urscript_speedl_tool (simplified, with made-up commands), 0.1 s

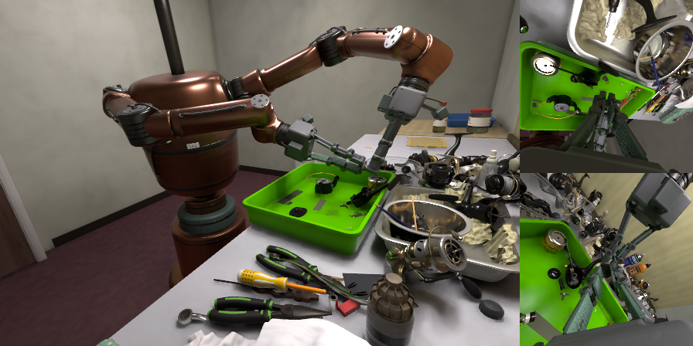R 222 199 586, 82 35 -45, 12 -88 -45, 19. L 265 203 567, -45 88 -14, -35 -32 -88, 5. Camera 329, -3 33 94, 100 8 0

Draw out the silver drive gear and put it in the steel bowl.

right: speedl(in_tool([-0.003, -0.009, -0.054, 0.00, 0.00, 0.00]), a=5)
right: rq_move(220)
left: speedl(in_tool([0.072, 0.011, -0.012, 0.02, 0.18, 0.06]), a=5)
left: rq_move(255)
